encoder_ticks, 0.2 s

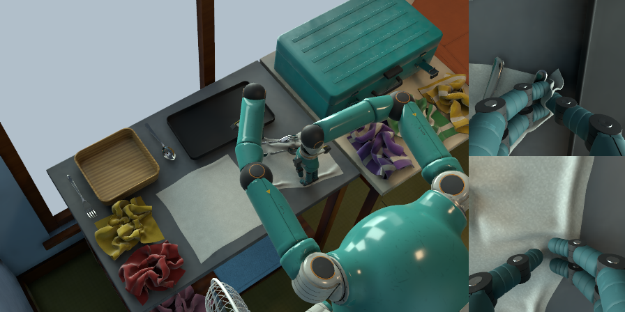R joints 110 44 -73 106 88 -89 -93, 452 -22 796, -2 1 -100, -100 1 2, 5, tips 0 -13 144, 12 10 145, -12 10 146. L joints 118 25 -75 38 -90 91 37, 662 45 809, -3 0 -100, 100 -2 -3, 0, tips 0 6 146, 12 -5 147, -12 -4 147. Torso joints 350. Base. Camera -211 707 2466, 43 -29 -85, -53 -85 2
3299,2552,1217,3257,3054,1033,988,5,0,-13,144,12,10,145,-12,10,146,3386,2336,1199,2477,1029,3083,2465,0,0,6,146,12,-5,147,-12,-4,147,350,0,0,2048

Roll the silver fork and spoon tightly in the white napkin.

3292,2549,1212,3254,3054,1036,985,8,0,-14,145,12,12,146,-12,11,146,3387,2334,1199,2471,1028,3082,2463,0,0,-23,129,12,19,135,-12,19,135,349,0,0,2048
